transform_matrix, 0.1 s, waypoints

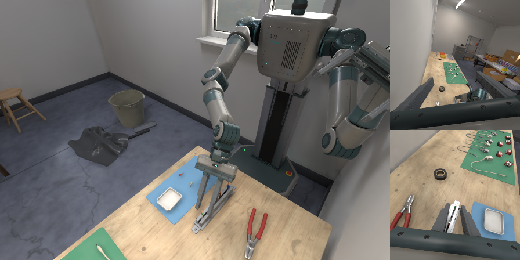R 872 133 77, 61 14 -78, 23 -97 0, 32. L 620 336 464, 93 -29 -22, -19 -90 40, 128. Camera 1143 364 697, -56 -54 -63, -67 74 -3
right matrix: 0.760 0.233 0.607 0.872 0.183 -0.972 0.145 0.133 0.624 0.001 -0.782 0.077; gripper: 0.032
left matrix: 0.318 -0.188 0.929 0.620 0.326 -0.899 -0.294 0.336 0.890 0.396 -0.225 0.464; gripper: 0.128

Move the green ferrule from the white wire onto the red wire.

right matrix: 0.756 0.233 0.612 0.883 0.181 -0.973 0.146 0.134 0.629 0.001 -0.777 0.066
left matrix: 0.317 -0.190 0.929 0.620 0.325 -0.899 -0.294 0.335 0.891 0.395 -0.224 0.465
